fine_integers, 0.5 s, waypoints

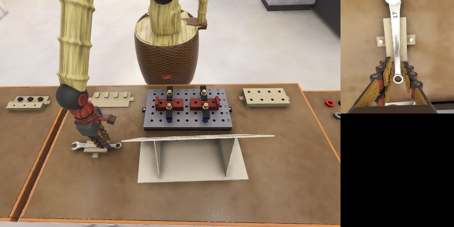R 625 -236 59, 0 0 -100, -100 2 0, 22. Base. Camera 958 61 709, -59 -4 -81, -2 100 -4
62510,-23563,5863,-22027,22372,17,2226,0,0,0

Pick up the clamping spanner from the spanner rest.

62603,-23281,5556,-22008,22339,-98,2226,1,5,1
